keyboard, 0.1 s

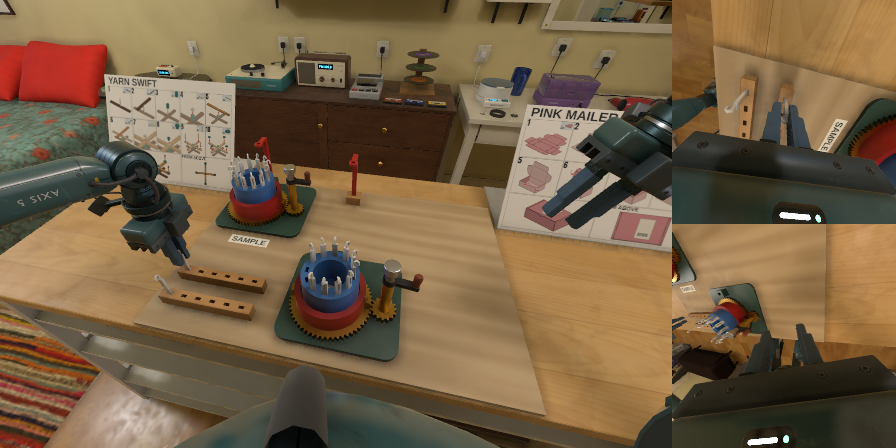R 330 265 308, -39 92 2, 91 38 -15, 34. L -313 433 370, 1 100 -1, 20 1 98, 9. Base. Head -6 43. Camera 509, 0 68 73, 100 0 0

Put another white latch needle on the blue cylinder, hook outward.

L> r5 x9
